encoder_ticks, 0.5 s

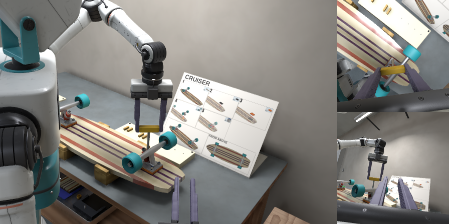R joints 1 28 2 89 -39 75 -95, 449 -179 190, 28 88 37, 95 -30 0, 30. L joints 128 26 -123 105 -59 71 145, 428 115 198, 0 0 -100, 99 -15 1, 68. Torso joints 392. Base. Camera 151 -827 748, 30 84 -44, 95 -30 8
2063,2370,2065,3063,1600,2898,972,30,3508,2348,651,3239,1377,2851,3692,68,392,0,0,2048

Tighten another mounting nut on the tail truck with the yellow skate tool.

2063,2370,2066,3063,1600,2898,972,30,3501,2345,649,3241,1371,2846,3691,58,392,0,0,2048
